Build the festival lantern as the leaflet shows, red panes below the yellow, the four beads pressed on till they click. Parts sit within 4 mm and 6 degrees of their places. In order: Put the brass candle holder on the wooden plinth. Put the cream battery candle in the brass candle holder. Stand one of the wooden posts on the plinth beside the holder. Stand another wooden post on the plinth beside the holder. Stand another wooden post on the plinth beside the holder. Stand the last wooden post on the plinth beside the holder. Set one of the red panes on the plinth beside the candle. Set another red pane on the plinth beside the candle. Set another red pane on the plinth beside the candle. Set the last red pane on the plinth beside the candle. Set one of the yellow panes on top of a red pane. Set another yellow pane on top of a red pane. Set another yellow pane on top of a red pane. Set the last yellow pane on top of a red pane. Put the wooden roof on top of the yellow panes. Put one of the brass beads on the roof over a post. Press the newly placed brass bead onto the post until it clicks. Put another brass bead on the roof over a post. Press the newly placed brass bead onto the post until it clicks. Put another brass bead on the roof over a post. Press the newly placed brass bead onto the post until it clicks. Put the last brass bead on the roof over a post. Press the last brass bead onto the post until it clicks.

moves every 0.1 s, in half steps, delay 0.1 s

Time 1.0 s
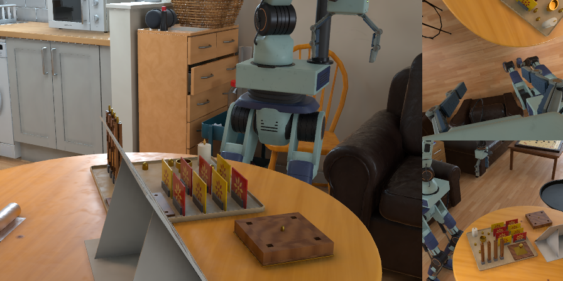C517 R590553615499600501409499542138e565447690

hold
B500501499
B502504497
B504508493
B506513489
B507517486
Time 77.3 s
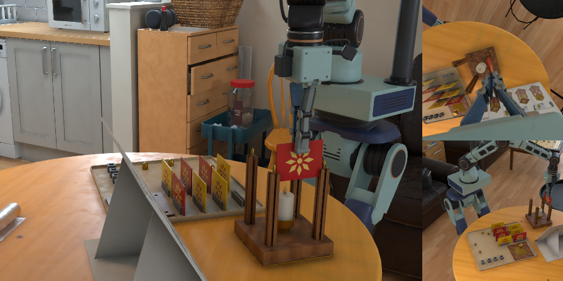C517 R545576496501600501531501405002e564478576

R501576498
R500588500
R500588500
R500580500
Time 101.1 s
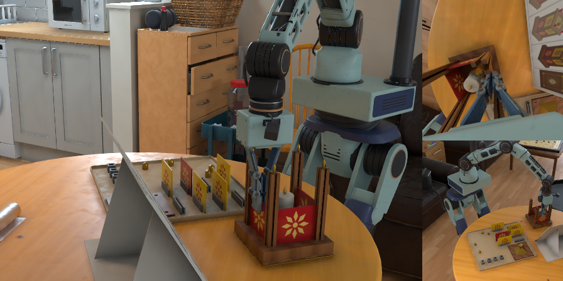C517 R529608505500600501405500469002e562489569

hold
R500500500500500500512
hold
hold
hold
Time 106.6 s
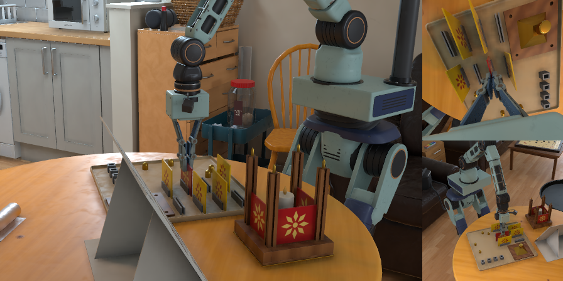C517 R490613579501600501405501469002e539474603

R500422500
R500412500
R500426500500498500500
R502450496501494498500
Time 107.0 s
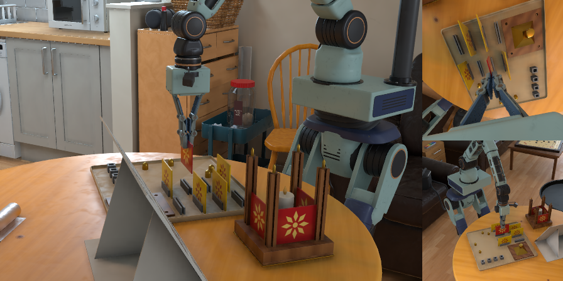C517 R490596579500600500405500468002e546465608

R508458488501482498500
R514450480501472498500
R524444470501466498500
R532446460501462498500
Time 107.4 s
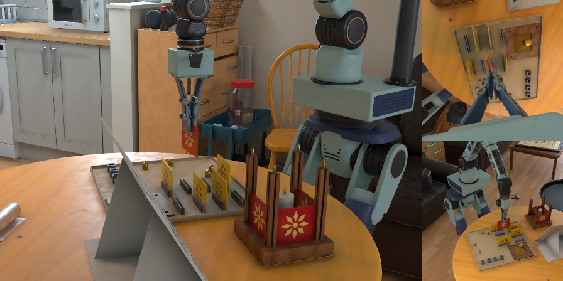C517 R493585575501600501413501451002e551461610

R535450453501462498500
R538454452499462497500
R542458449499462497500
R540460448499462497500
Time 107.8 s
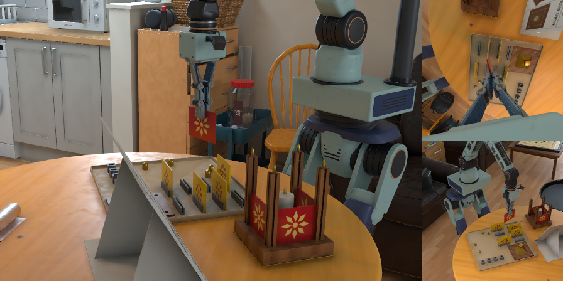C517 R501575565502600501430502429002e557458611

R540460448499462497500
R540464448500462496500
R543466446499462497500
R543468446499464497500
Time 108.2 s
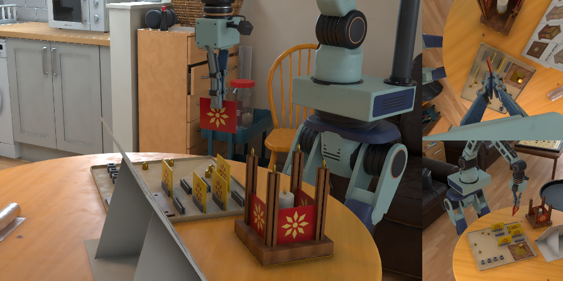C517 R510567553503600502454503411002e560457610

R543468446499462497500e514500482
R542472445499462497500
R542476443499462497500
R544476444499462497500
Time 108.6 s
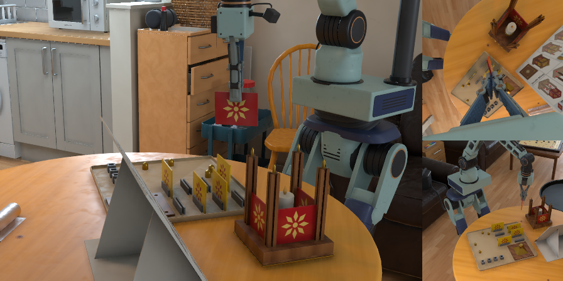C517 R520560541504600503481503402002e562457606

R545478442499462497500
R546482440496462498500
R546490440496464498500
R547498443497464496500
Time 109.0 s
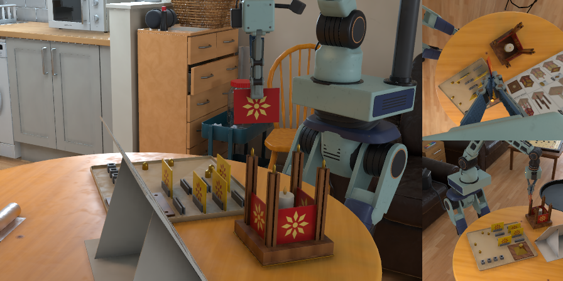C517 R529556529505600503509502400002e562459601

R538514452499466497500
R527526464498472499500
R514530480498482499500
R506528492498490499500
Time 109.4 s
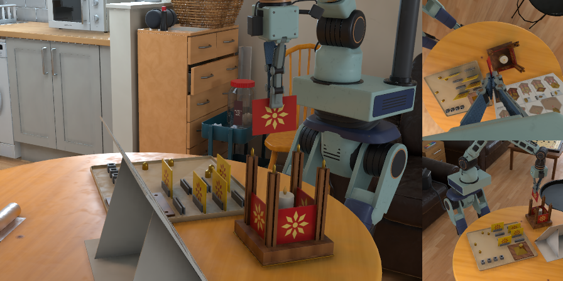C517 R536561521506600504530502405002e561463596

R501516498
hold
hold
hold
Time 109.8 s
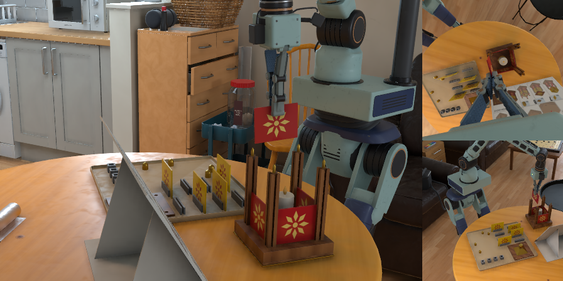C517 R536563521506600503531501405002e561463596

hold
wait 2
R500510500
R500518500
R498522499
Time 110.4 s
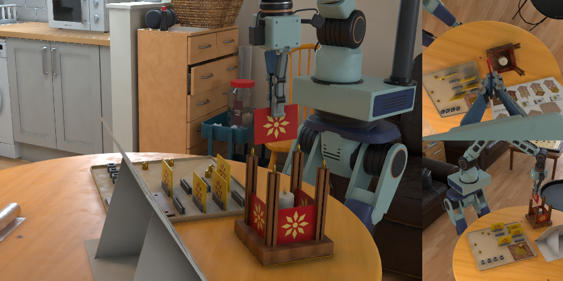C517 R536565520506600503531501405002e560464595

R497522501
R499522502
R500522500
R500522500
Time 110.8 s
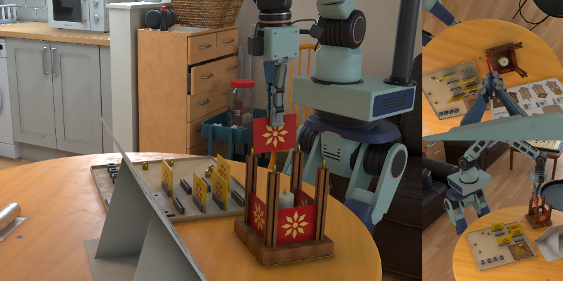C517 R536570521506600503531501405002e559465594

R500520500
R500512500
hold
hold
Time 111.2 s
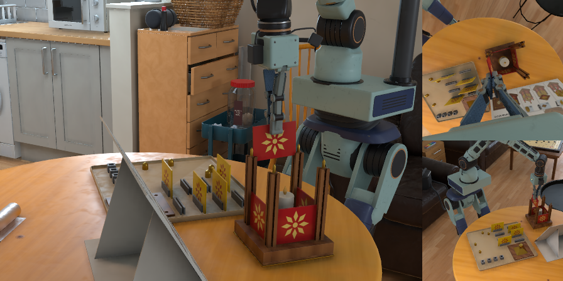C517 R536573521506600503531501405002e559466593

hold
R504506502498500504500
R506514501496500507500
R508522502497500510500
R505532503498500508500
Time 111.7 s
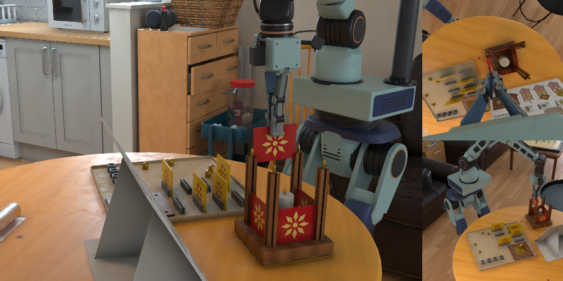C517 R536575521503600501531501405002e560465593

R502554501
R500576500499500502500
R500590500
R500588500
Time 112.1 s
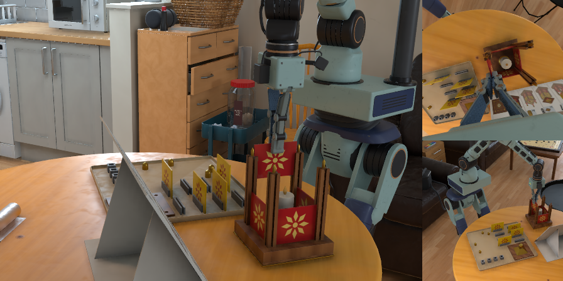C517 R537588521500600501531501405002e558470588

R500580500
R500572500
R500554500e497524476
R500532500
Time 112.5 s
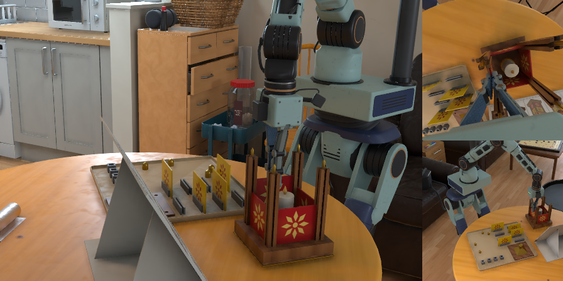C517 R537605521500600501531501405002e556477582

R500514500
hold
hold
R500502500500500500512
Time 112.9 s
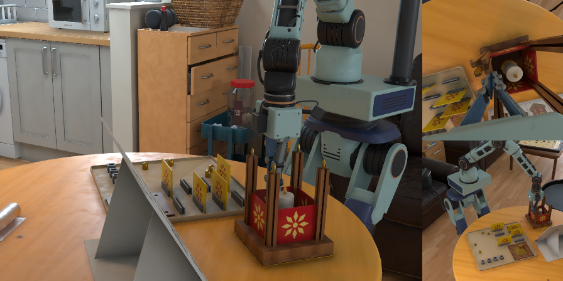C517 R537608521500600501531501405002e556477581

hold
hold
hold
hold
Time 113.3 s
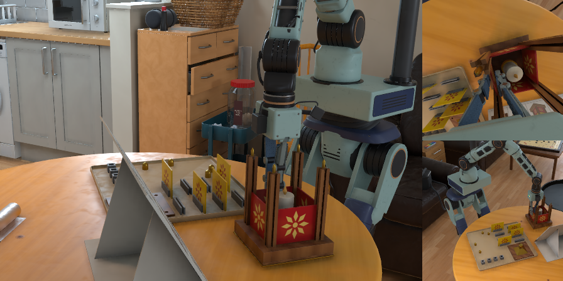C517 R537608521500600501531501405018e556478581

hold
hold
hold
R500474500
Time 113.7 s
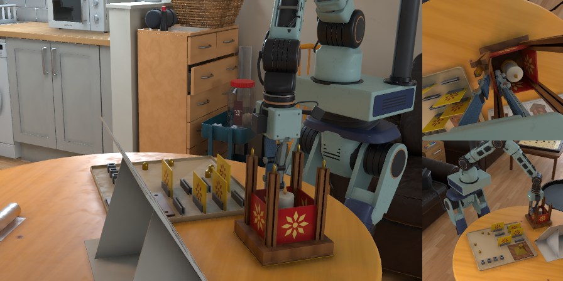C517 R537608521500600501531501405018e556478581

R500446500
R500418500
R500402500
R500400500
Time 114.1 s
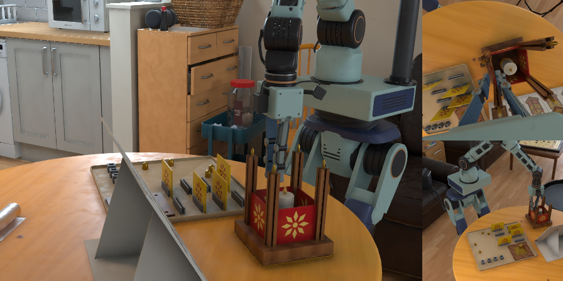C517 R537592521499600500531501405018e558470588

R500408500
R500436500501504498500
R496464503500508500500
R491482513502516501500
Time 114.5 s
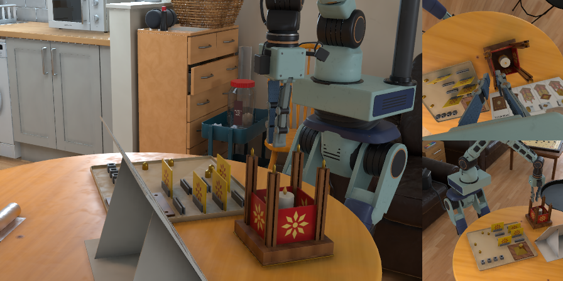C517 R537577521500600500528500404018e561464594

R484488523502526501504
R477498531501534498500
R473506536501538498500
R473512536500538500500
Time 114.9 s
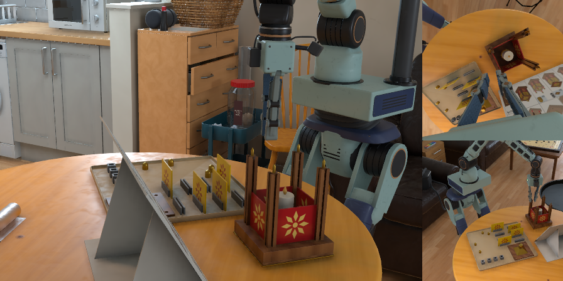C517 R532576528500600501505501400022e562462597

R473516536500538500500
R473520536500538500500
R474520534500538500500
R476522535500538500500
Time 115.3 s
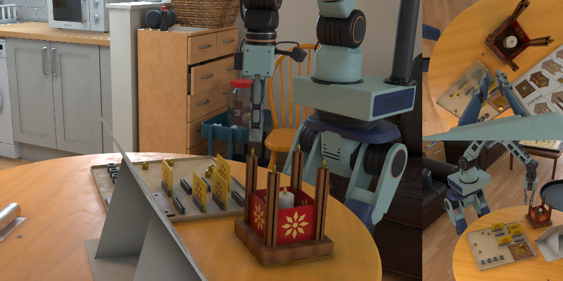C517 R526580535500600501476501403022e561461599

R474522534500536500500
R474524534500538500500
R475524532500538500500
R476526533500538500500e500504496
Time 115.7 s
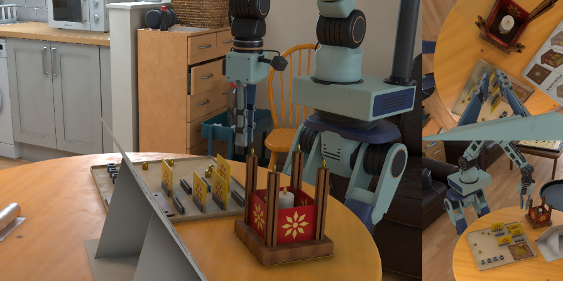C517 R521585542500600501450501413022e559462599

R476528533500538500500
R477528531502538501500
R477528531502538501500
R478530529500538500500
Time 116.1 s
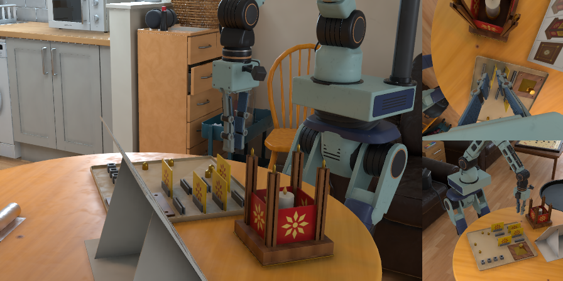C517 R516592549501600501427501432022e558463598

R478532529500538500500
R480534526499536502500
R483536525500536500500
R486534520500534500500
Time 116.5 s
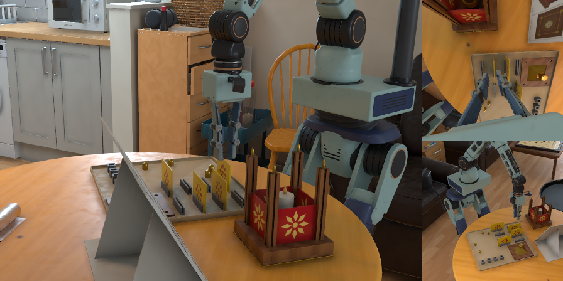C517 R512599555501600501411501455022e555466596

R489532512500530500500
R496528507500518500500
R499522502
R499512502502502501500
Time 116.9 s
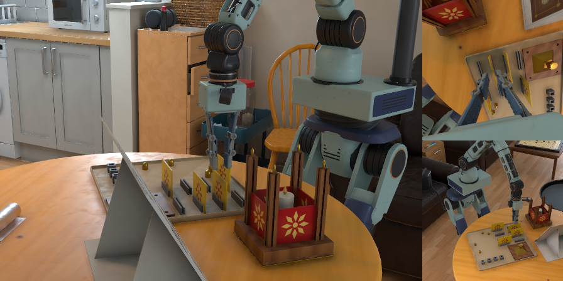C517 R510605557501600500405501469022e553469594

R500504500
R500500500499500502500
hold
hold
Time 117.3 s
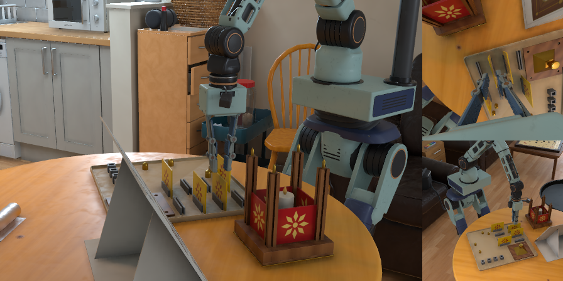C517 R510606557500600501405500469022e553469594

R498518499
R498534499
R498542499
R501536498
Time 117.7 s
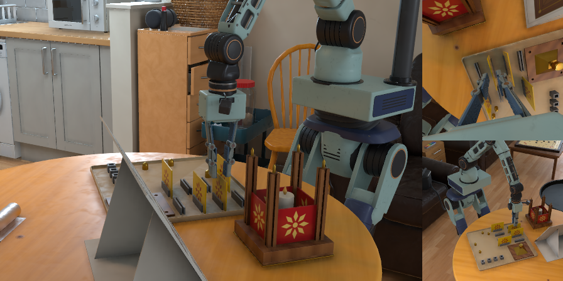C517 R510611557500600501405500469022e551472591

R502522501
R500508500
hold
R501500498500500500478
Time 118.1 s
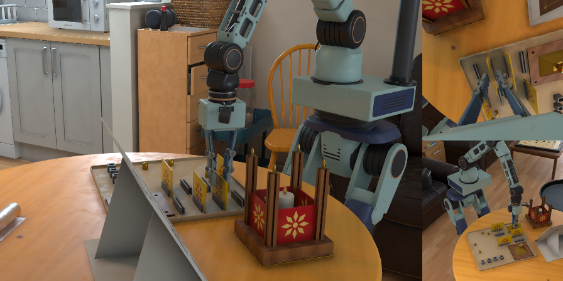C517 R510614557500600501405500469022e549474590

hold
hold
hold
hold
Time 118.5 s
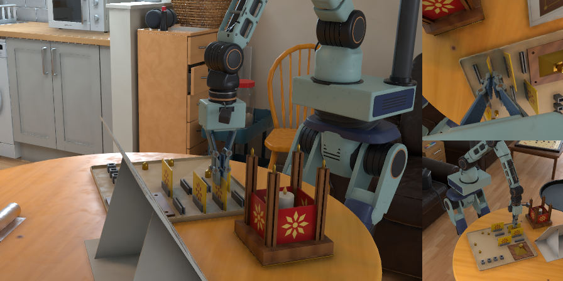C517 R510614557500600501405500469002e550474590

hold
R499478502
R500456500
R500450500500496500500
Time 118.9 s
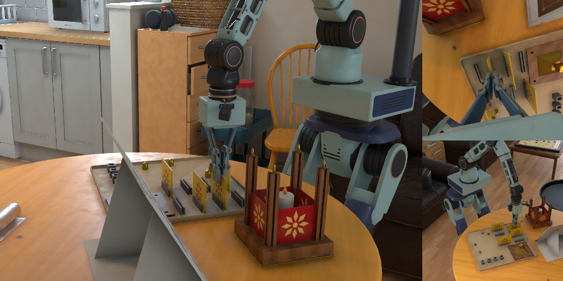C517 R510610557500600500405500469002e551471592

R501456498501490498500
R504446493501478498500
R506430488501470498500
R512424481501466498500
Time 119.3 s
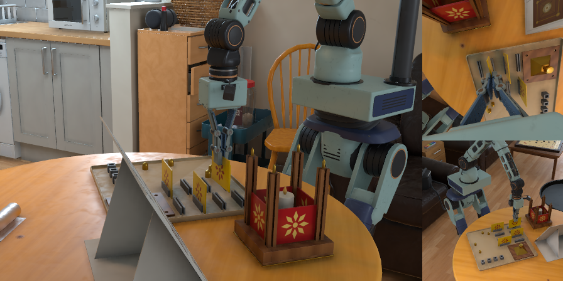C517 R511597556501600501411501455002e555465597

R515424474501464498500
R519428467501462498500
R522430462499462497500e523484507
R523434455499464497500e521490502
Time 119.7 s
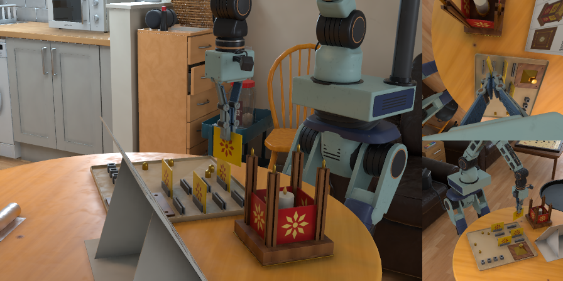C517 R515581549502600501427502432002e560460602

R527440451501464498500e513496500
R529444447501462498500e509498496
R531448444499462497500
R533450440499462497500
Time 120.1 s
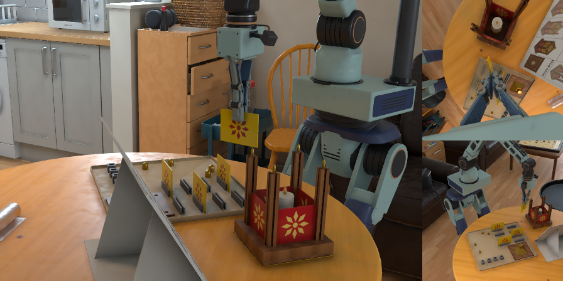C517 R521569537503600502449503414002e563459601

R533454440499464497500
R534458437499464497500
R535464435499464497500
R537468431499462497500
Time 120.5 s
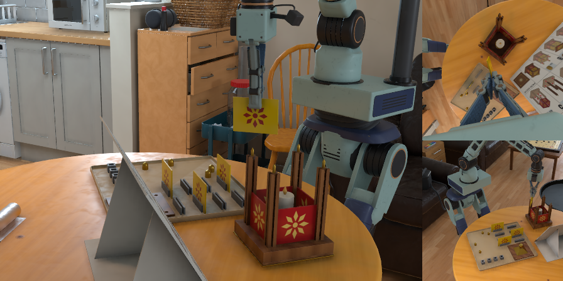C517 R528559524504600503474504403002e563462596

R539470432499462497500
R540476431496464498500
R539484428496464498500
R539496428497462496500
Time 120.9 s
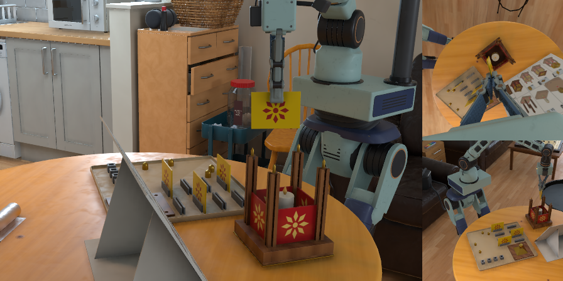C517 R537554509505600503502503400002e563468588

R537510431499464497500
R531526444498468499500
R522538462496472498500
R510540480496482498500
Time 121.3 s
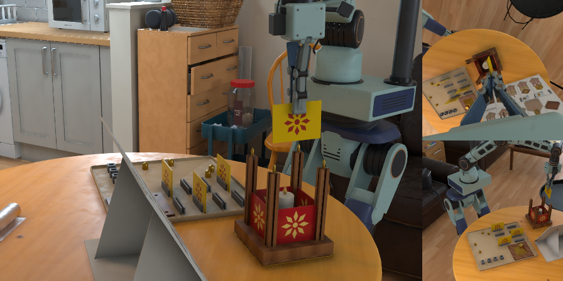C517 R543559497506600504527502404002e562477578

R504532493498490499500
R501516498
R500504500
hold
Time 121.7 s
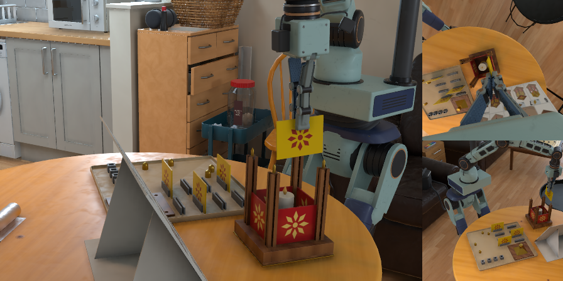C517 R544563496506600503531501405002e562479577

hold
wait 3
R500508500
R500518500
R500524500
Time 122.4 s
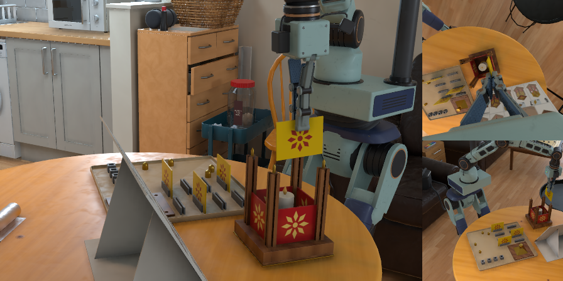C517 R544565496506600503531501405002e562479577

R498522499
R498522499
R500522500
R500522500
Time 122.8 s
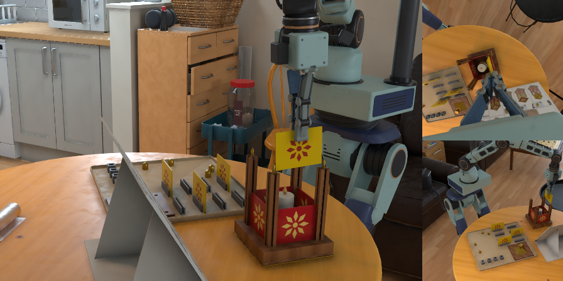C517 R544570496506600503531501405002e561480576

R500520500
hold
R500502500
hold
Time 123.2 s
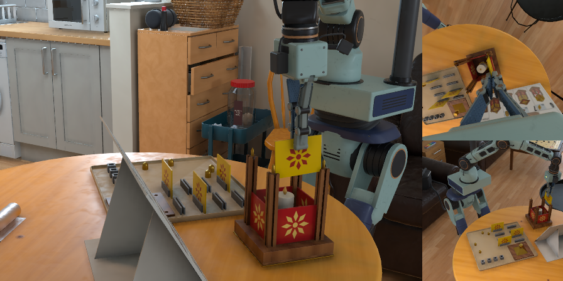C517 R544572496506600503531501405002e561481576

R500500500
R500502500
R502506501498500504500
R505510503496500507500
R507514504495500509500
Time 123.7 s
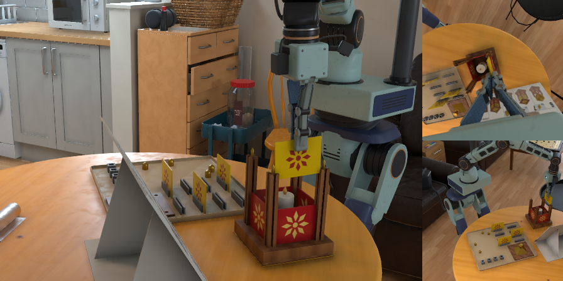C517 R544574496504600502531501405002e562479576

R507518504498500508500
R504532502
R500548500499500502500
R498554499
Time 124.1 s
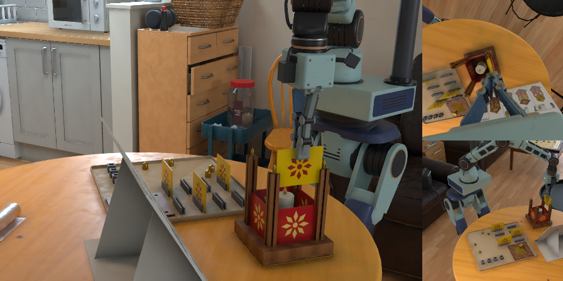C517 R545581496500600501531501405002e563480576

R500546500
R502534501
R500524500
R500512500
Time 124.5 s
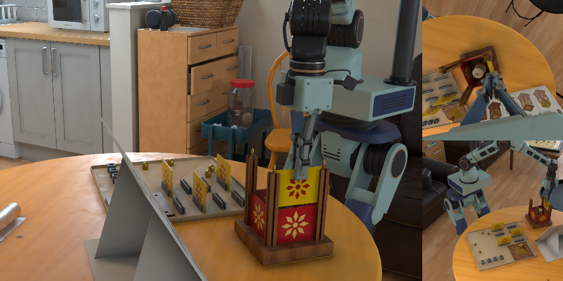C517 R545589496500600500531501405002e562482574

hold
hold
R500500500500500500512
hold
hold
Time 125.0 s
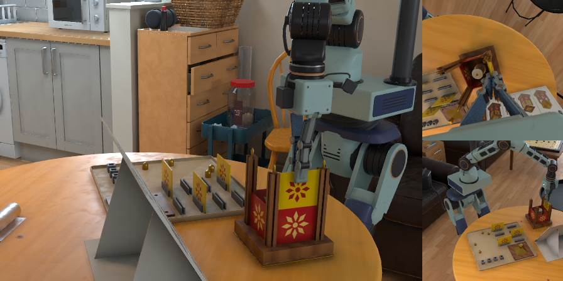C517 R545589496500600500531500405006e562482574

hold
hold
hold
R500478500
R500456500
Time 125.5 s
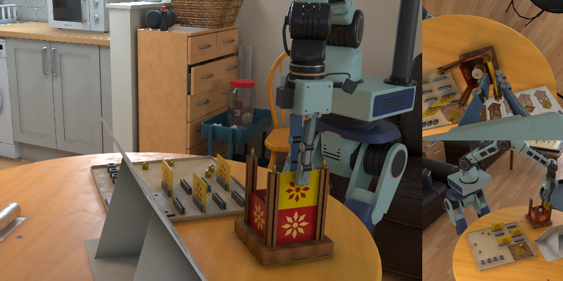C517 R545589496500600501531501405018e562482574

R500444500e514480512
R499448502502502501500e513482509
R497454505502510501500e508482511
R488460514500518500500e503480515
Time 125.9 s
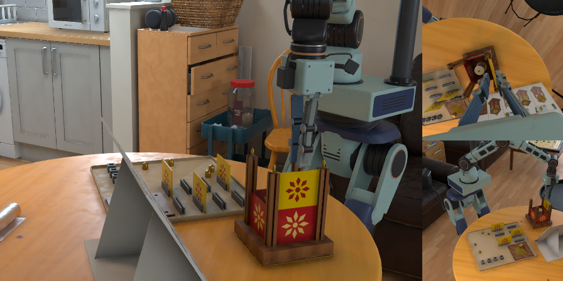C517 R545578496499600501530501405018e564477577

R476468530500526500500
R465472543500532500504
R456482552500534500500
R452492554501536498500
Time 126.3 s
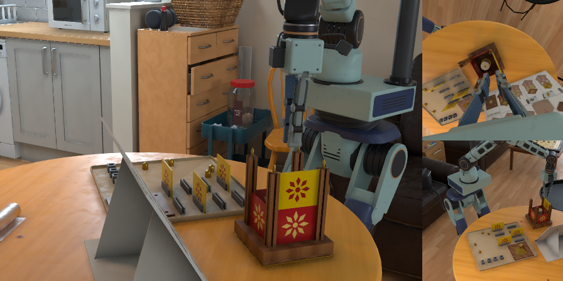C517 R539571504499600500509500400022e564471584

R453500557501536498500
R453504557500536500500
R453508557500536500500
R454512555502536501500
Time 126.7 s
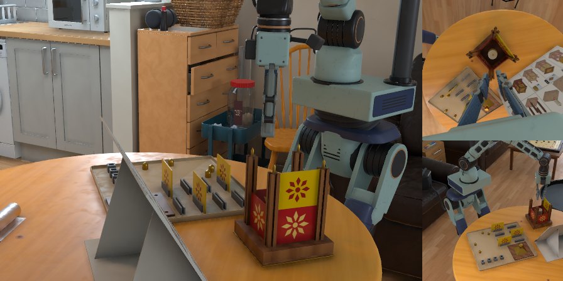C517 R529571516500600500482500402022e562467590

R455514553502536501500
R457518554500536500500
R456520556500536500500
R455522553500536500500
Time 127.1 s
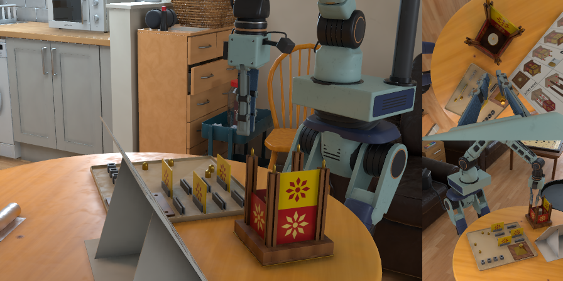C517 R519575528500600500456500410022e560464595

R456526552500536500500
R458532552500536500500
R459536549500536500500
R460538547502536501500
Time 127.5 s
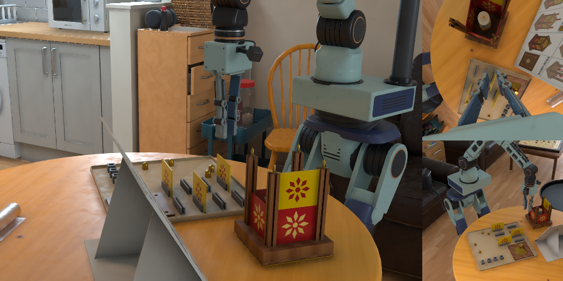C517 R510581539500600500433500426022e556465597

R463542546502534501500
R465548543500536500500e484514492
R469554538500536500500
R476558530500534500500
